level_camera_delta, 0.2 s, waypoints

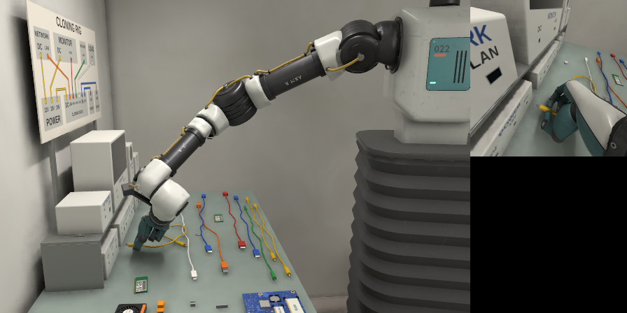R -267 447 930, -47 88 -5, -12 0 99, 0, tips 18 35 106, 19 55 108, 6 46 63, -10 43 56, -22 42 50. Base. Camera 470, 0 21 98, 100 0 0

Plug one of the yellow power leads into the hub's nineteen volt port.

R499500500500500500499t501504498i501495497m500500499r500500501l500500500 B500500500
